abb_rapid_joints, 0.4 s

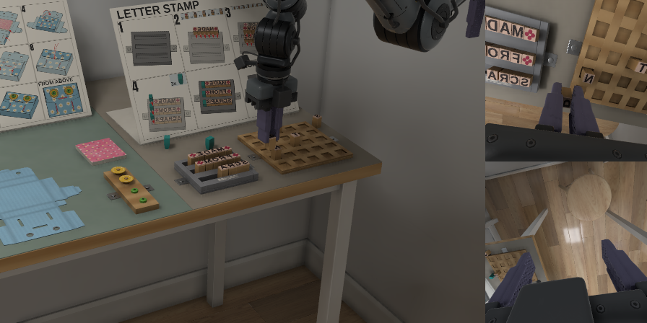R joints 44 -14 -15 63 1 -109 19, 617 -31 317, 0 0 -100, 0 -100 0, 94. L joints 44 47 -92 108 -62 -39 55, 288 211 79, 0 0 -100, 100 6 0, 15. Torso joints 772. Base. Camera -544 -1035 794, 47 75 -46, 86 -50 5
T_ROB_R: MoveAbsJ [43.7,-14.3,-15.0,63.2,1.3,-108.7,19.5], vmax, fine, tool0;
T_ROB_R: g_MoveTo 94.0;
T_ROB_L: MoveAbsJ [44.3,47.0,-91.8,107.8,-61.8,-39.4,54.6], vmax, fine, tool0;
T_ROB_L: g_MoveTo 14.8;
Set_torso [771.5];
Set_base [0.0,0.0,0.0];

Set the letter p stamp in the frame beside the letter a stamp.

T_ROB_R: MoveAbsJ [43.7,-14.3,-15.1,63.2,1.3,-108.7,19.5], vmax, fine, tool0;
T_ROB_L: MoveAbsJ [32.6,50.0,-87.5,116.5,-61.4,-49.3,103.3], vmax, fine, tool0;
T_ROB_L: g_MoveTo 7.8;
Set_base [-0.1,0.1,0.0];
